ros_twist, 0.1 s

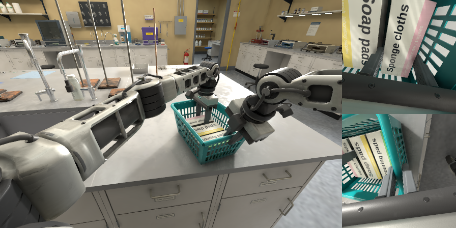R 497 115 1041, 20 32 -93, -49 -79 -38, 14. L 625 265 988, 0 0 -100, 53 85 0, 57. Camera 112 54 1333, 69 51 -51, 60 -80 0

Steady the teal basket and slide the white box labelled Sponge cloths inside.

right_twist: {linear: {x: 0.000, y: 0.000, z: 0.000}, angular: {x: 0.00, y: 0.00, z: 0.00}}
right_gripper: {position: 0.010}
left_twist: {linear: {x: 0.000, y: 0.000, z: 0.000}, angular: {x: -0.03, y: 0.01, z: 0.00}}
left_gripper: {position: 0.061}
